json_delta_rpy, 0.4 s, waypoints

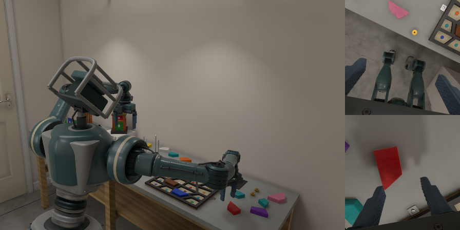R 442 -512 62, -1 1 -100, -84 55 1, 56. L 410 76 335, 0 0 -100, 0 -100 0, 110. Base. Camera -685 -741 764, 87 42 -26, 45 -89 4

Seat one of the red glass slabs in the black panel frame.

{"right": {"position": {"x": 3.4, "y": -29.3, "z": -11.7}, "rotation": {"roll": -0.6, "pitch": -0.2, "yaw": -2.4}}, "left": {"position": {"x": 0.1, "y": 0.1, "z": -0.1}}}
